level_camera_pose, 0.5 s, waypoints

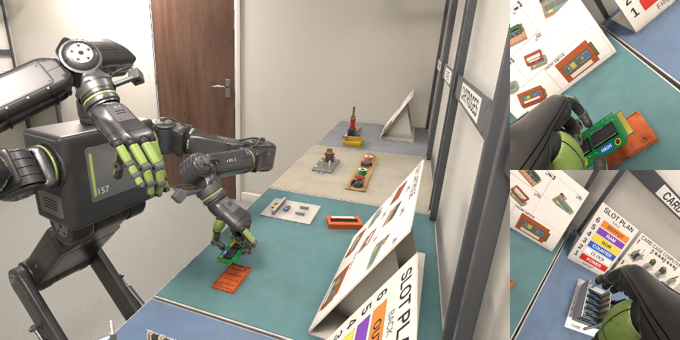R -205 231 612, 0 100 0, 84 0 -55, 96, tips 15 -12 123, 21 106 124, 4 106 125, -13 107 122, -28 104 102. L -49 480 776, 0 100 0, -92 0 39, 27, tips 17 -19 107, 16 -76 108, 6 -45 62, -10 -43 56, -22 -42 51. Base. Camera 538, 0 33 95, 100 -1 0
R449558403500600500584500445096t500500500i500500500m500500500r500500500l500500500 L488620444500600500408500539027t500500500i500500500m500500500r500500500l500500500 B500500500

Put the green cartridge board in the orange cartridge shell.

L486628437500600500408500540012t500494499i501507498l501501500
